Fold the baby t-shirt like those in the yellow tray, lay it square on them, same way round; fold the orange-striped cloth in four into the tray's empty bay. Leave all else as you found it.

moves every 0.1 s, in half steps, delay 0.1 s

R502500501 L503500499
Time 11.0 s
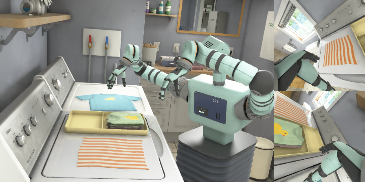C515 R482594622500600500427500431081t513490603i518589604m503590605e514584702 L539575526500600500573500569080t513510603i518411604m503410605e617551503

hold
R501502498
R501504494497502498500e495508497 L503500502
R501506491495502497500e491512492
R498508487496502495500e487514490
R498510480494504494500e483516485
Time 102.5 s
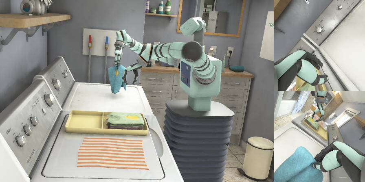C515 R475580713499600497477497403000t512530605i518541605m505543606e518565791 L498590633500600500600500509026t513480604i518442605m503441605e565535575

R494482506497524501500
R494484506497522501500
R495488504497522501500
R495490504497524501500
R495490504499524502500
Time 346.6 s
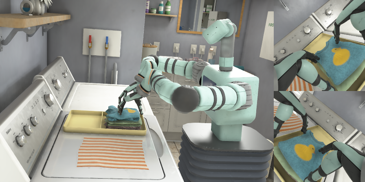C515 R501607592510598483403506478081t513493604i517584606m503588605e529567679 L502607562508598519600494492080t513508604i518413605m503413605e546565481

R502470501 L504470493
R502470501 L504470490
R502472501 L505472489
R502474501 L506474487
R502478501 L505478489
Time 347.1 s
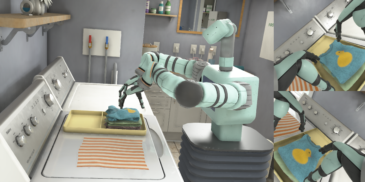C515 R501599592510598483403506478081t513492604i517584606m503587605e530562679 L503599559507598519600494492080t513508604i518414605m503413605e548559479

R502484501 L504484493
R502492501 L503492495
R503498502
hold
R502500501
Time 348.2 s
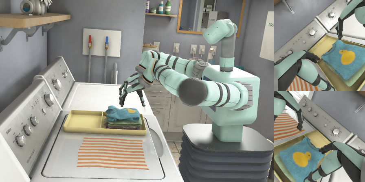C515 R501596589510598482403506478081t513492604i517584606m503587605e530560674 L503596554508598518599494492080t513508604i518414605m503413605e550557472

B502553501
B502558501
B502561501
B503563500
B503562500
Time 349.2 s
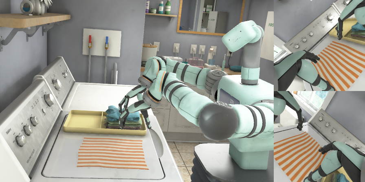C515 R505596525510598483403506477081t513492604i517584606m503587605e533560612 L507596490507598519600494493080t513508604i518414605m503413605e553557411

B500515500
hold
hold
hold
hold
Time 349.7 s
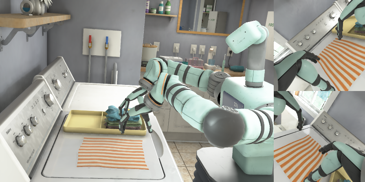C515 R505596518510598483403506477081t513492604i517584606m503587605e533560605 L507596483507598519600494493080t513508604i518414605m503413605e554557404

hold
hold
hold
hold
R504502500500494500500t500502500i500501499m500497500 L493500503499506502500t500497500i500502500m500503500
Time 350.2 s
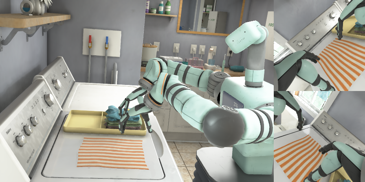C515 R505596518510598483403506477081t513492604i517584606m503587605e533560605 L507596483507598519600494493080t513508604i518414605m503413605e554557404

R506502499501488503500t500503501m500498501 L483502501498512503500t500496501i500504501m500502500
R506504499501484503500t500509502i500498501m500497501 L472504504496518502500t500490502i499508502m501503501
R508506498501478503500t500505500i500500499m500495500 L465506507495522504500t500496500i500505500m500504500
R509508496501472503500i500496499 L460508508495526504500m500505500
R509508496502470504500i500498499m500496500 L458508511494530506500t500500499i500501499m500504500
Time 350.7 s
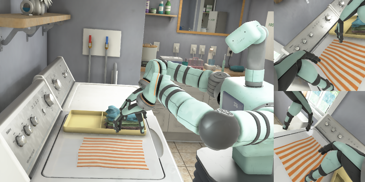C515 R506597518510598485406504465070t513499606i517582606m503583606e534562607 L501597484508599515598495480068t513500606i518421606m503417606e552560405

R509510496502470504500t500502499i500497499m500495500 L458508511494530506500t500498499i500504500m500505500
R510510495501472503500t500504500i500496500m500495500 L459510512494530506500t500496500i500505500m500505500
R509510494501472503500t500504500i500495500m500495500 L463510515494530506500t499496500i500505500m500505500
R508512495502470504500t500505500i500495500m500495500 L466510517496530507500t499495500i500505500m500505500
R508512495501470506500i501496500m500495500 L467512519495528508500t500496500i500503500m500505500
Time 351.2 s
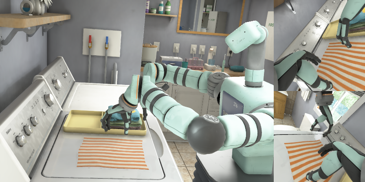C515 R508600517511599489420502440060t513503605i517575605m503575605e534567608 L489599487507600507588497453059t513497605i518426605m503424605e547566412

R509512494500470504500t500501500i500499500m500499500 L468512520494528510500t500499500i500501500m500501500
R507514493500470504500t500506500i500496500m500498500 L470512522495528511500t500495500i500504500m500502500
R507514493500470507500t500502500i500498500m500499500 L473514521495528511500t500499500i500501500
R507514493500468507500t500504500i500497500m500498500 L473518521495528511500t500496500i500503500m500502500
R507516493500470504500t500499500i500501500m500499500 L472518523496528510500t500500499i500498500m500501500
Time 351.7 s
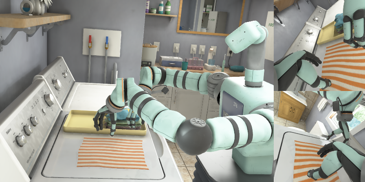C515 R509603515508599493441499419050t513509605i518570605m503571605e534573608 L479603493500600501572501430049t513492605i518431605m503429605e542572420

R507518493500470504500t500499500i500501500 L472518523496528510500t500501500
R507520493500470507500 L474520524495528511500t500501500i500498500
R505522492500470507500 L475522525495528511500
R505524492501470506500 L474524524495528511500
R507526493500470504500 L472526523496528510500
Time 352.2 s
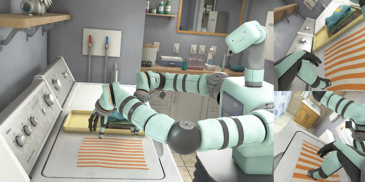C515 R510608513504600495467497406050t513508605i518571605m503570605e534580606 L471608499491600498550503413050t513492604i518429605m503430605e538578431

R507530493500470504500 L473530525496528510500
R506536490501468506500 L471538527496528510500
R506544490501470506500 L474542526497528508500
R504546493501476503500 L485546517499522506500
R504544498501484503500 L496544507500514504500
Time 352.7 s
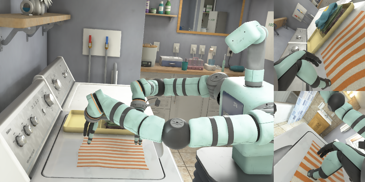C515 R511618510501600496497496400050t513508605i518571605m503570605e533588603 L462618506483599499524503403050t513492604i518429605m503430605e536582448

R504538498 L499536502500508504500
R504528498500498500500 L500528500
R503516499e505518496 L503516499
hold
hold
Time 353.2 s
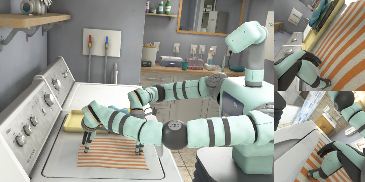C515 R512627510501600496504496400050t513508605i518571605m503570605e535594601 L461627507480598500517504402050t513492604i518429605m503430605e536585452

hold
hold
L501500498
R501502498502500501500 L501502498
R501504498 L503504499
R501506498 L504504498
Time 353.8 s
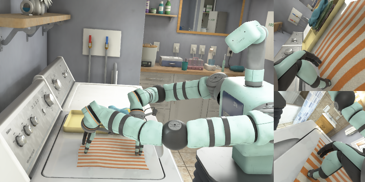C515 R512627510500600497504497400050t513508605i518571605m503570605e535594601 L461627507480598500517504402050t513492604i518429605m503430605e536585453

R504504498502500501500 L504504498
R504504498
hold
hold
hold
R503502499501500498500 L503502499498500499500
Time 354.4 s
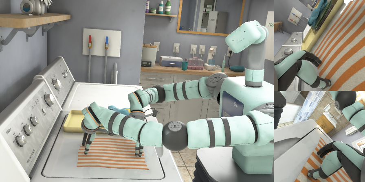C515 R512628510500600498504498400050t513508605i518571605m503570605e535595601 L461628507480598500517504402050t513492604i518429605m503430605e536586452

R503504499503500499500 L503504499
hold
Rm500501500
R500502500
Lt501500500
Rt500502500i500497500m500498500 Lt501497500i500502500m500502500
Rt500506500i500496500 Lt501494500i500504500
Rt500512499i500492499m500496499 Lt501487499i500508499m500504499
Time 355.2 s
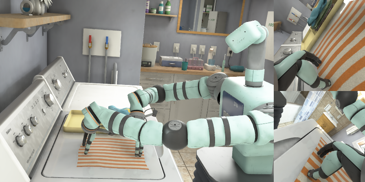C515 R512628510500600499504499400050t513508605i518570605m503570605e534594600 L461628507481598499517503401049t512492604i518430605m503430605e536586453

Rt501518498i500489499m500494499 Lt502482498i500511499m500506499
Rt501516497i500490499m500493499 Lt502484498i500510499m500507499
Ri500492499m500493500 Li500507499m500507499
Rt500504499m500495500 Lt500496500m500505500
Rt500498501i500499500m500498500 Lt499501500i500502500
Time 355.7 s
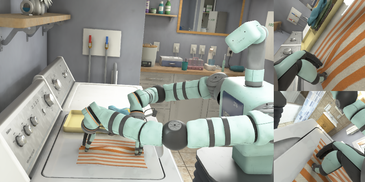C515 R512628510500600499504499400020t514527602i518557604m503562604e534594600 L461628507481598499517503401020t514473603i518442604m503438604e536586453

Rt499492502i500504501m500501500 Lt499503501m500502501
Rt499489502i500507501m500503501 Li500500501
Rt499491502 Lt500503501
Rt500492501i500505501 Lm500501500
Rt500498501i500500501m500498500
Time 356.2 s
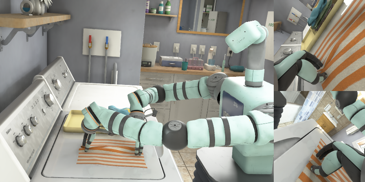C515 R512628510500600499504499400030t513519604i518561605m503562605e534594600 L461628507481598499517503401019t513475603i517444605m503442605e536586453

Rt501507499i500497500 Lt500502501i500499501
Rt501514497i500492498m500496499 Lt500504501i500497501m500499500
Rt501518496i500490498m500495499 Lt500505500m500498500
Rt501510498i500494499m500497499 Lt500505500i500496500
Rt500502500i500499500 Lt500504500
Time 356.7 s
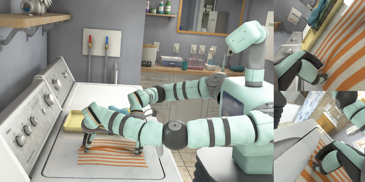C515 R512628510500600499504499400012t513531602i518554604m503557604e534594600 L461628507481598500517503401024t513479604i517443605m503441605e536586453

Rm500499500 Lt500500501i501500500m500502500
Rt500497501 Lt500495500i500504500
Rt500496502i500501501m500500501 Lt501488498i500508499m500503499
Lt502483495i499511497m500505498
Rt500499500m500499500 Li500510497m500505499
Rt500505498i500496499m500497499 Lt501492497m500504499
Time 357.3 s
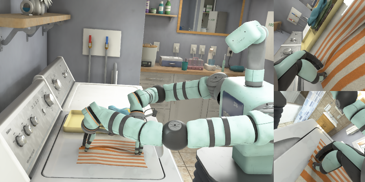C515 R512628510500600499504499400014t513529603i518555605m503556605e534594600 L461628507481598499517503401011t513470602i517449604m503444604e536586453

Rt501511497i500492498m500495499 Li500504499m500503500
Rt501511497i500492498 Lt500496499
Rm500497499 Lt500495499i500504499m500502500
Rt500507497i500494498m500497499 Lt500494499i500505499m500503500
Rt500506498
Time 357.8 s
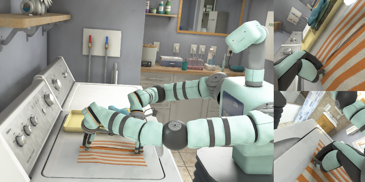C515 R512628510500600499504499400002t514536601i518550604m503552604e534594600 L461628507481598499517503401002t514465601i517452603m503448604e536586453

Rm500497500 Lt500493498i499506498m500503499
Rt500506498 Li499507498m500504499
Ri499493498 Lt500492497
Rt500507497m500497499
Li500508498
hold
Lt501491497m500504499
Li500508497
Lt501490497
Li500509497m501504498
Lt500489496
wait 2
R502498501 L501500498
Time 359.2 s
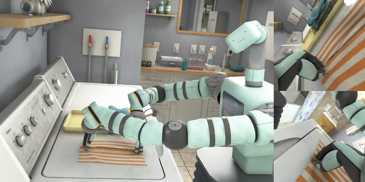C515 R512628510500600499504499400001t514537602i517550604m503550604e534594600 L461628507481598500517503401001t514466603i519454605m504451605e536586453

R502492501 L501492498m500505498
R501482498m500497499 L500484500497498501500
R503474499502500501500 L502476501
R503472502 L504472500
R502470501i500492498 L504470500
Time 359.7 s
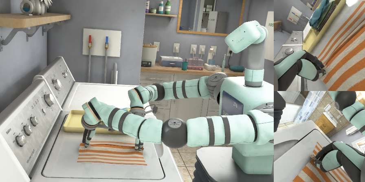C515 R512624510500600500504500400001t514537602i517550604m503550604e533592600 L461624507481598498518502402000t514466603i519453605m504452605e536584452

R502470501 L502468501498500499500
R502470501t500508497 L502468501
R502468501m501497499 L503470502
R502468501t500509497 L503468499
R503470502m500496499 L503468499
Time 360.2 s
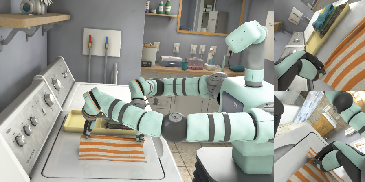C515 R512615510500600500504500400001t514536602i518549605m504550604e532586601 L461615508481598497518501402000t514466603i519453605m504452605e535579453

R503470502 L503470499
R502470501i500492497 L503470499
R502470501t500510496 L503470499
R503468499i499491497 L503468499
R503470499 L503468499
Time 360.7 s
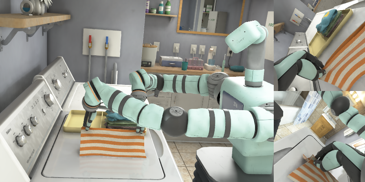C515 R512606511500600500504500400001t514536602i518549605m503550605e531580601 L461607507481598497518501402000t514466603i519453605m504452605e535575453

R502470501 L503470499
R503470502m501496498 L503470499
R502470501t501510496 L503470499
R503474499 L503474499
R503480499 L503480499
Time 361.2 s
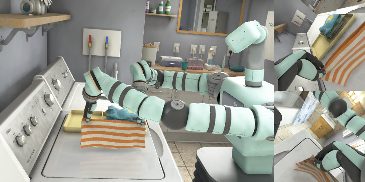C515 R512598511500600500504500400001t514536602i517549605m504550605e530575600 L461598507481598497518501402000t514466603i519453605m504452605e535570454

R503488499 L503486499
R503494499
L503498499497500501500
hold
L503500499500500500500
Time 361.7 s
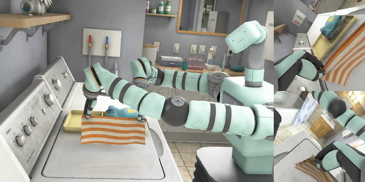C515 R512595511500600500504500400001t514536602i517549605m504550605e530572600 L461595507481598496518500402000t514466603i519453605m504452605e535567455

hold
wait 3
R504500498
hold
hold
hold
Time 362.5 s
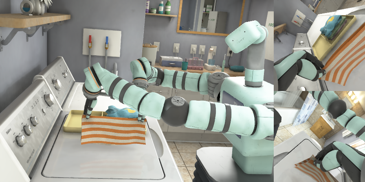C515 R512595511500600500504500400001t514536602i517549605m504549605e530572600 L461596507481598497518500402000t514466603i519453605m504452605e535567455

hold
R504506498 L504506498502500501500
R503514495503498499500 L503512495
R504520490506498499500 L503518488504502500500
R505524489507498500500 L503524483508502503500
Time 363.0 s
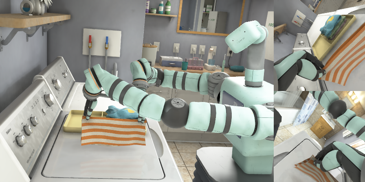C515 R512597510500600501505501400001t514536602i517549605m504549604e530573599 L461597507481598497518501402000t514466603i519453605m504452605e535569454

R505524484508498503500 L504524482508502503500e501522465
R505522480509498501500 L506524478509502501500
R506520475509500501500 L505522473509502501500
R506520471509500501500 L505518470509502501500
R505518470509498501500 L505518470511500502500
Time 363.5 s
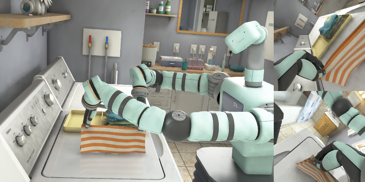C515 R513603506500600509506509401001t514536602i517549605m504549604e527574593 L462603502480598505516508402000t514466603i519453605m504452605e535576444

R505518470511498502500 L506518468511502502500
R505518470509498501500 L506518468509502501500i498510496
R505518470509498501500 L504520472509502501500
R505520473509500501500 L504522472508502503500
R506520475508500503500 L505520473510502504500
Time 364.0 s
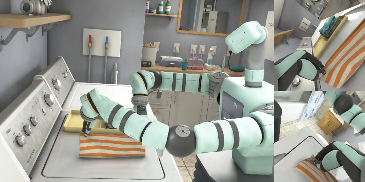C515 R513608498499598518508518402001t514536603i517549605m504549604e525573582 L462608493479597514514518403000t514466603i517453605m504452605e538583436

R506522475510498504500 L504522474511502502500
R506524475511498502500 L504524474509502501500
R506524475509498501500 L504526474509502501500
R506524475509500501500 L505524477511502502500
R505526477509500501500 L505524477511502502500
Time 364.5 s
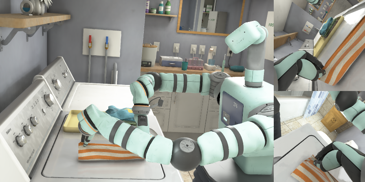C515 R514615491498596527509527404001t514536603i517549605m504549604e524573572 L463615486477594523512527404000t513466603i517453605m504452605e541590430

R504526479511498502500 L505526477508502503500
R504526479511500502500 L504528479508502503500
R505526480511500502500 L504528479511502502500
R504526482509500501500 L504526482511502502500
R503524483509500501500 L502524485509502501500
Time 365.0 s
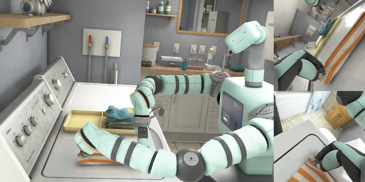C515 R514622485497593537509537408001t514536603i517549605m504549604e524574562 L464622480476591533510536407000t513466603i517453605m504452605e544597427

R505520489506500501500 L502520489506502501500
R504512493503500502500 L503512492503500502500
R502506497 L504506498502500501500
hold
R503500502500500500500
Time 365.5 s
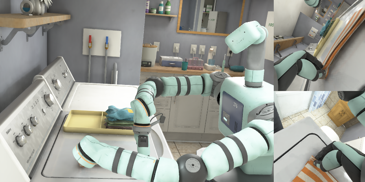C515 R515626482496591542508542410001t514536603i517549605m504549604e525575556 L464626477475589538508541409000t513466603i517453605m504452605e545600427

R503500502
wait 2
R502500497502500501500 L501498494502500501500
R503500492504500500500 L501498487504500500500
R505498489504500500500 L502500485504500500500
R506498490504500500500 L503500488504500500500
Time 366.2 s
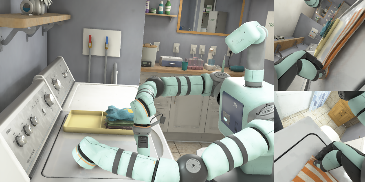C515 R515626481496590544508544411001t514536603i517549605m504549604e525575554 L464626476475588540508543410000t513466603i517453605m504452605e545600427

R505498492504500500500 L503498488504502500500
R504498493 L503498488503502502500
R502500497502500501500 L501498494
hold
hold
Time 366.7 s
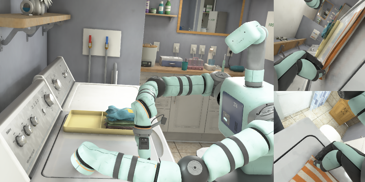C515 R515626479496588547508547412001t514536603i517549605m504549604e526573550 L464626473475587543507546411000t513466603i517453605m504452605e546600426

L502500501
R503498499 L501498498t501489496i500510496
R505492489t500506498i500494498m500498500 L502492489t500493498i500506498m500502499
R506486478t500497500i501500499m500501500 L504484479t500501500i500500499m500499500
R506482475496500500500t499488502i501506501m500506501 L506480475496498500500t499511501i500492500m500493500
R505480480491500499500t499491502i501504501m500503501 L505480480492496497500t499507501i500496500m500497500
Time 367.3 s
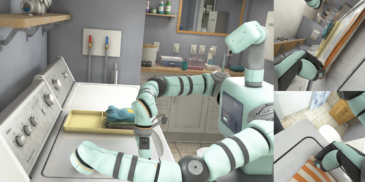C515 R515624476496588547508547412002t513535603i517549605m504550605e527572547 L464624470475587543507546411001t514466603i518453605m504451605e546599425

R503482492488502500500t500488502i500508501m500507501 L505482489490496496500t499511501i500491500m500493500
R501484503490504501500t500496500i500502500m500502500 L504484498490494496500t500504501i500497501m500497501
R500486504491506499500t500493500i500506500m500506500 L506486501493492496500t500508500i500492500m500492500
R500486504491506499500t500499500i500501500m500501500 L506486501493492496500t500503500i500498500m500498500
R501486506491504499500t500495500i500505500m500505500 L506486501490492496500t500507500i500493500m500493500
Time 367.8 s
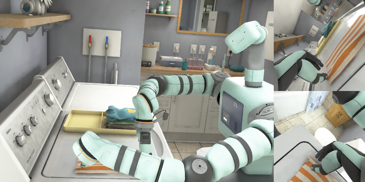C515 R516620473498592539506539408022t513522605i518556606m504557605e526571549 L465620467476591535513538409021t513478604i518443606m504443605e547597420

R500486507491504499500t500499500i500501500m500501500 L505486503490492496500t500502500i500498500m500498500
R500488507491506499500t500493500i500506500m500506500 L507488504493494496500t500507500i500494500m500493500e500482488
R500488507491506499500t500499500i500501500m500501500 L505488503493492496500t500502500i500498500m500498500
R500488507491508499500t500494500i500506500m500506500 L505488503494490494500t500507500i500494500m500494500
R499490509494510499500t500493500i500507500m500507500 L505488503496492495500i500495500
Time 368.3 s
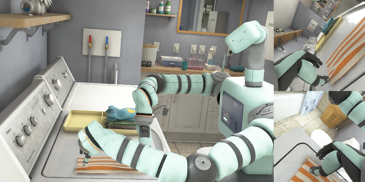C515 R515616475500595531502531405033t512517605i518562606m504562606e525571555 L466616467477594526522530407036t513485604i518436605m504436605e548593416

R499490509494510499500 L505486503496492495500m500496500
R499488509494510499500 L507488504496490495500
R498488511494510499500 L507488504496490495500
R500488512493510500500 L508488503494490494500
R500488512493510500500 L507488504496490495500
